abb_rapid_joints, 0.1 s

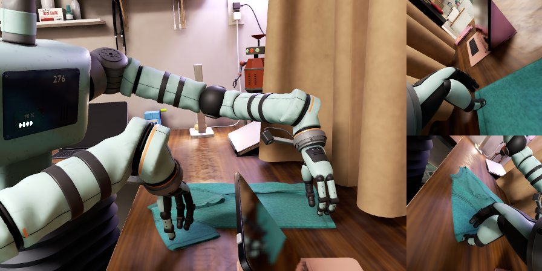R joints 59 40 -49 111 97 -81 2, 434 -13 783, 0 -1 -100, 0 100 -1, 26, tips 13 20 104, 18 58 105, 4 58 105. L joints 70 44 -47 70 100 -67 -6, 658 149 787, 0 0 -100, -59 81 0, 26, tips 13 -20 104, 18 -59 105, 4 -59 105. Torso joints 157. Base. Camera 730 -503 1074, -42 88 -21, 91 42 -6
T_ROB_R: MoveAbsJ [59.4,39.7,-49.4,110.8,96.8,-80.8,2.5], vmax, fine, tool0;
T_ROB_R: g_MoveTo 25.7;
T_ROB_R: Set_thumb [12.6,20.0,104.4];
T_ROB_R: Set_index [17.8,58.2,105.1];
T_ROB_R: Set_middle [3.6,58.4,105.0];
T_ROB_L: MoveAbsJ [70.0,43.9,-47.2,69.5,99.7,-67.4,-5.9], vmax, fine, tool0;
T_ROB_L: g_MoveTo 25.6;
T_ROB_L: Set_thumb [12.8,-20.3,104.0];
T_ROB_L: Set_index [17.6,-58.5,105.3];
T_ROB_L: Set_middle [3.5,-58.6,104.9];
Set_torso [157.2];
Set_base [0.0,0.0,0.0];

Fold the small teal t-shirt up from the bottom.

T_ROB_R: MoveAbsJ [58.0,39.3,-49.7,110.6,95.3,-79.9,1.1], vmax, fine, tool0;
T_ROB_R: g_MoveTo 25.8;
T_ROB_R: Set_thumb [12.4,20.0,104.5];
T_ROB_R: Set_index [17.8,58.9,104.9];
T_ROB_R: Set_middle [3.5,58.6,104.7];
T_ROB_L: MoveAbsJ [69.3,42.8,-47.4,68.7,98.6,-66.1,-6.7], vmax, fine, tool0;
T_ROB_L: g_MoveTo 25.9;
T_ROB_L: Set_thumb [13.0,-20.0,104.1];
T_ROB_L: Set_index [17.6,-58.7,105.4];
T_ROB_L: Set_middle [3.5,-58.4,104.8];
